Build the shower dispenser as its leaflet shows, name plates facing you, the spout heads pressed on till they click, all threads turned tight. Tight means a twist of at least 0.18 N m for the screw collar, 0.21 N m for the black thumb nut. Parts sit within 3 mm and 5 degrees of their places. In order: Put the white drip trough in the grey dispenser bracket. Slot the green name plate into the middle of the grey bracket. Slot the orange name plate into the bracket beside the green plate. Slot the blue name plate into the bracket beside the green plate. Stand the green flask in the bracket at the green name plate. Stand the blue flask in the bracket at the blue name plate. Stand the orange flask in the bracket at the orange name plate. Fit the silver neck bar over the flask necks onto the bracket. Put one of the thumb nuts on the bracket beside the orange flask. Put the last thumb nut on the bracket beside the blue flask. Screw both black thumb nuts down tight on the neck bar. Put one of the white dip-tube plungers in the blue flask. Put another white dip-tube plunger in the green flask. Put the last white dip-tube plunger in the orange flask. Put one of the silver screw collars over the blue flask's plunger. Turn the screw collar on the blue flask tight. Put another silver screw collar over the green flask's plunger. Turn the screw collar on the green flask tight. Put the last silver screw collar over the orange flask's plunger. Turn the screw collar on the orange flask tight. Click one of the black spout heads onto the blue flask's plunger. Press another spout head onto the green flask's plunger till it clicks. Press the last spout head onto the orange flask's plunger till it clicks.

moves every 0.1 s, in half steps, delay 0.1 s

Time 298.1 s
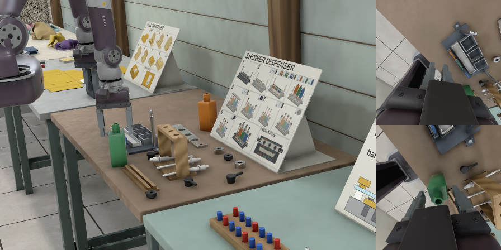C516 R439636686499600500600501506070e429509678 L413617761499600500589500455020e394493753

hold
hold
R498498500500500500460
R500498500500500500460
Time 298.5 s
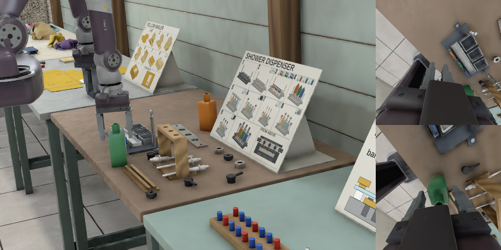C516 R439636686500600500600500506070e429510679 L413617761499600500589500455020e394493753

R500498500500500500460
R498498498500500500490
R498496498500500500490
R498478498500500500490
R498460500
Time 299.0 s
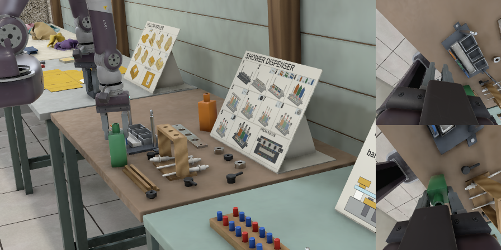C516 R439636686499600500600501506045e429508678 L413617761499600500589501455020e394493753

R498456500
R498462498
R498478498
hold
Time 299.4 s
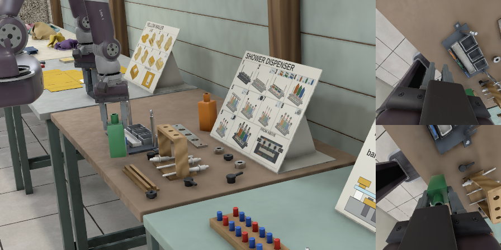C516 R439627686500600500600500506045e425502676 L413617761499600500589501455020e394493753

hold
hold
hold
R499480504500498498500
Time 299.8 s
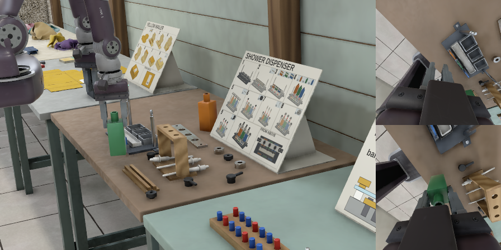C516 R439627686499600500600501506045e425502676 L413617761499600500589501455020e394493753

R502464513500496498500
R505466539500492500500
R513476569500488502500
R519484589500486500500
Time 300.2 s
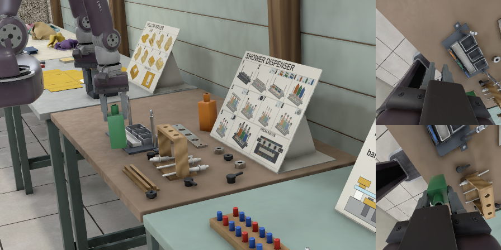C516 R440622692500600499599500510045e421499678 L413616761499600500589501455020e394493753

R522490599500486500500
R519494601502486500500
R520496599502486500500
R520494597502484498500
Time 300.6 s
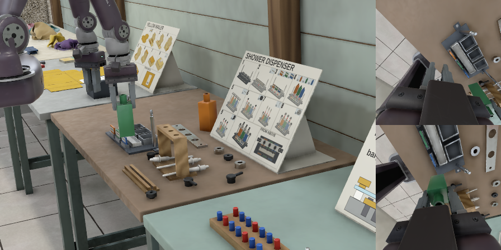C516 R444620713499600499598501521045e421503688 L413617761499600500589501455020e394493753

R522494597502484498500
R522494599502486498500
R520498597502486500500
R518516584502486500500
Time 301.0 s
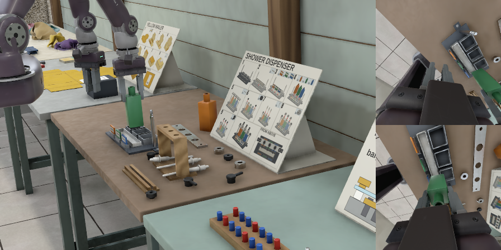C516 R448619732500600499595501530045e421509696 L413617761499600500589500455020e394493753

R514534563502488498500
R508536536502492498500
R504530513
R500516500
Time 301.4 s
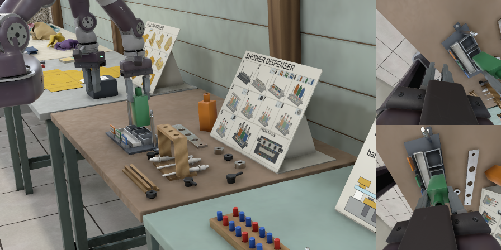C516 R451626746500600499592501538045e423522704 L413617761499600500589500455020e394493753

hold
hold
hold
hold
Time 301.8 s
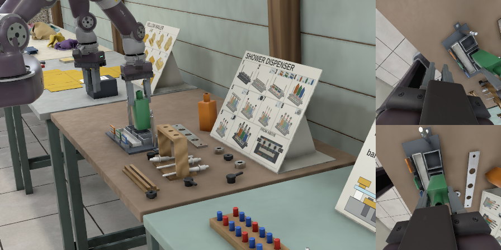C516 R451627747500600499592500538045e423522704 L413617761499600500589500455020e394493753

hold
R494500497502498500500
R490504498
R492506499502498500500
R496508497
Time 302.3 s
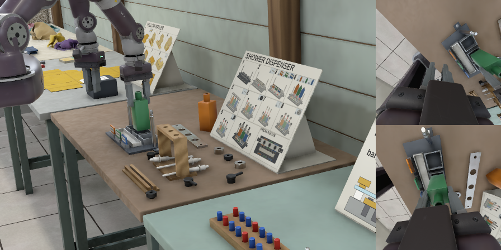C516 R450628747500600500592500540045e423522704 L413617761499600500589500455020e394493753

R498508498
R498506498
R498502498
R498502498
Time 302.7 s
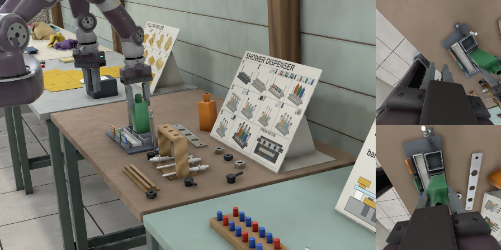C516 R450630747500600500592500540045e423523705 L413617761499600500589500455020e394493753

R498502498
R498502498
hold
hold
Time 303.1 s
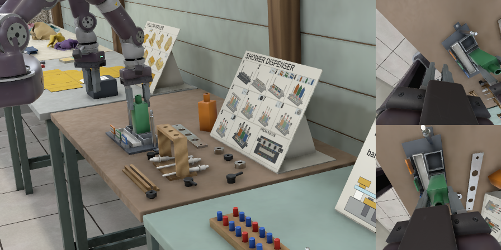C516 R450631747500600500592500540045e423524705 L413617761499600500589500455020e394493753

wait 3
R498508498
R498516498
R498518498
R498514498500500500516
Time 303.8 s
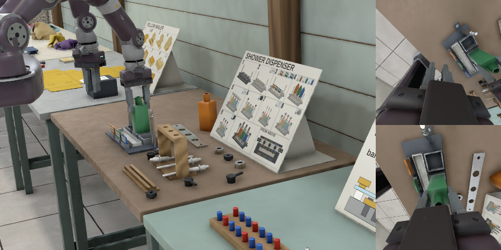C516 R450633747500600500592500540045e423526705 L413617761499600500589500455020e394493753

hold
R498500498
hold
hold
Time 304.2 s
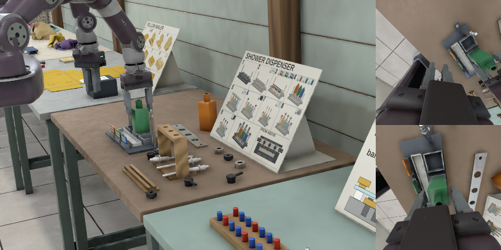C516 R450635747500600500592500540061e423527706 L413617761499600500589500455020e394493753

hold
R500478498
R499456496
R498440486500506498500
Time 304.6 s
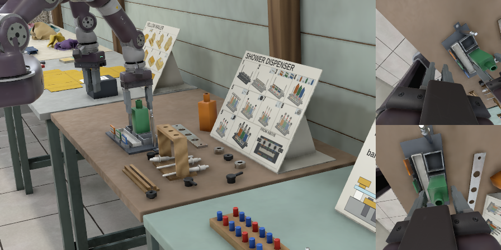C516 R450632747500600500592500540061e423526705 L413617761499600499589500455020e394493753

R501438472500514500500
R503452460500524500500
R502472450500532500500
R503484446500536502500
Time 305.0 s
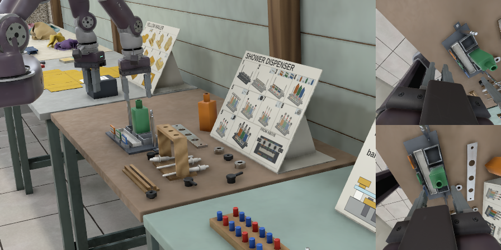C516 R451621739501600501597499524061e422513699 L413617761499600499589500455020e394493753

R503486446500538502500
R503486446500538500500
R503486444498538500500
R503484446498538500500
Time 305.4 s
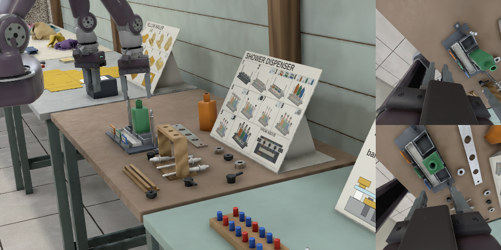C516 R452618728500600501600500496061e423507692 L413617761499600499589500455020e394493753

R503486446500538502500
R503486446500536502500
R503486446500536500500
R503484446498536500500
